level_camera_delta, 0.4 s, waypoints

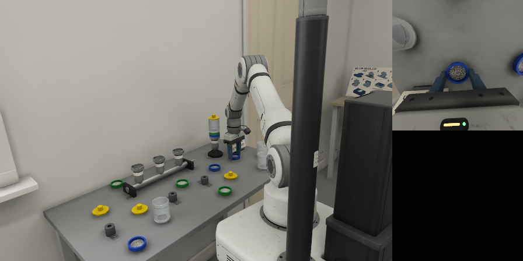R 161 564 1336, 0 100 0, -72 0 -70, 54. Base. Camera 585, -2 30 95, 100 6 0

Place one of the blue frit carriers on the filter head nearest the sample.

R486469490500500500490 B500500500
